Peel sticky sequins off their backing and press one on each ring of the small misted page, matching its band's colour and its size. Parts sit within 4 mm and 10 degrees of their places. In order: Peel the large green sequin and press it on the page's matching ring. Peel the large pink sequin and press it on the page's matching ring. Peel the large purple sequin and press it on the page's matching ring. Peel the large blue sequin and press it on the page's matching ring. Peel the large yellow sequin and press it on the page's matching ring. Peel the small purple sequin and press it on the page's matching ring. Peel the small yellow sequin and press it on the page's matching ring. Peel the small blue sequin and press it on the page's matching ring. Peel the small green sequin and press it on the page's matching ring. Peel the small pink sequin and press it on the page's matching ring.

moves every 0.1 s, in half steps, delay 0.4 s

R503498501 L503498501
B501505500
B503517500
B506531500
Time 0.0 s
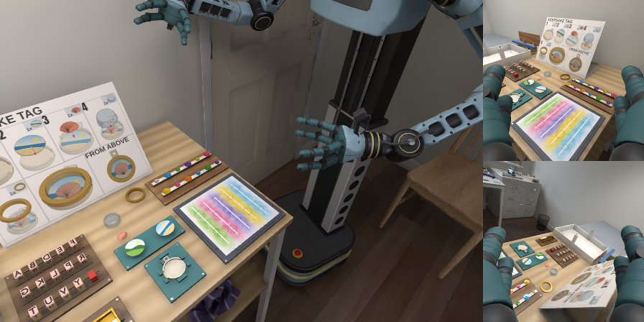C541 R448566460489507401407464508112t519434631i519566631m481566631r481434631e519580552 L538604386401507510510502599112t519566631i519434631m481434631r481566631e657566406

B509542500
B510546500
B509543500
B506532500
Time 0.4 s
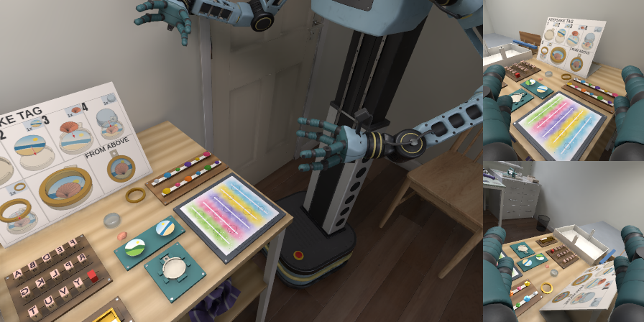C541 R449566458489506401407465508112t519434631i519566631m481566631r481434631e519580550 L539603384401507510510503599112t519566631i519434631m481434631r481566631e658566403

B503516500
hold
L497494519
hold
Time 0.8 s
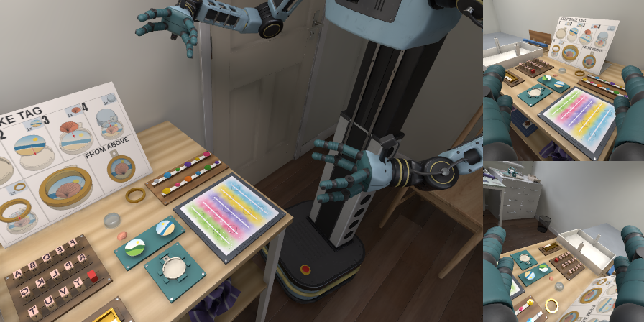C541 R456565436489508401407464508112t519434631i519566631m481566631r481434631e525580532 L546605362401507510510501599112t519566631i519434631m481434631r481566631e663566385

hold
R505498487
hold
hold
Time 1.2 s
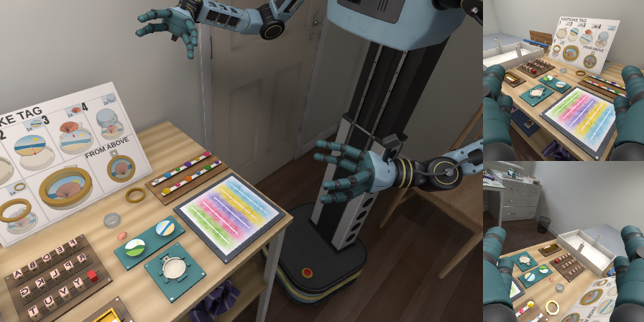C541 R455566438489507401407464508112t519434631i519566631m481566631r481434631e526580528 L546604363401507510510502599112t519566631i519434631m481434631r481566631e665566382

hold
hold
hold
hold
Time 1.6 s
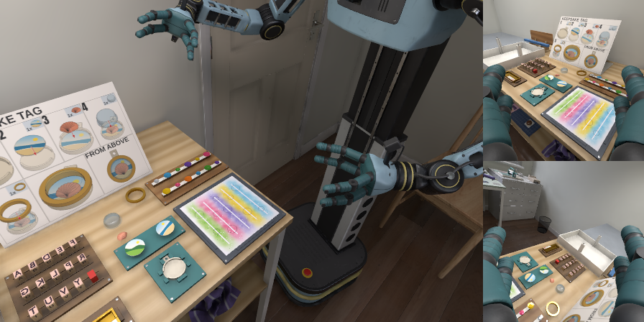C541 R456566435489507401407464508112t519434631i519566631m481566631r481434631e526580528 L546604361401507510510502599112t519566631i519434631m481434631r481566631e664566381

hold
hold
hold
hold
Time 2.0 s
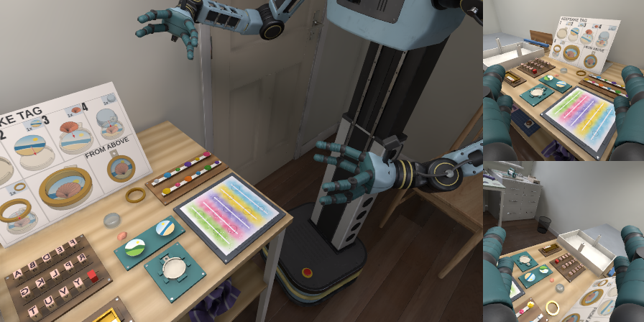C541 R456566437489507401407464508112t519434631i519566631m481566631r481434631e526580528 L546604362401507510510502599112t519566631i519434631m481434631r481566631e665566381

hold
hold
hold
hold
hold
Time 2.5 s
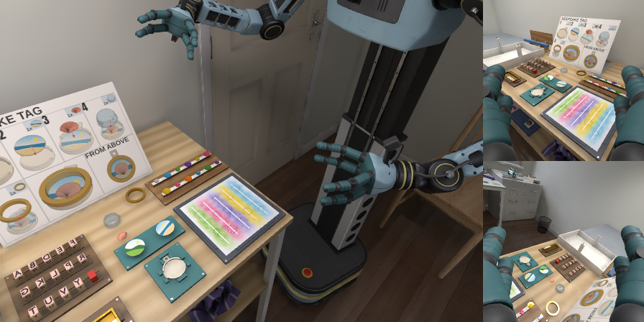C541 R456566436489507401407464508112t519434631i519566631m481566631r481434631e526580528 L546604362401507510510502599112t519566631i519434631m481434631r481566631e665566381

hold
R506504500506504493500t500509500i500491500m500491500r500509500
R511512495512508488500t500512500i500488500m500488500r500512500
R518520492519514479500t500511500i500489500m500489500r500511500
R526528489524518475500t500511499i500490499m500490499r500510499
R530532488527522471500t500511499i500489500m500489500r500511500
R532534484527524471500t500511493i500489496m500489496r500511496
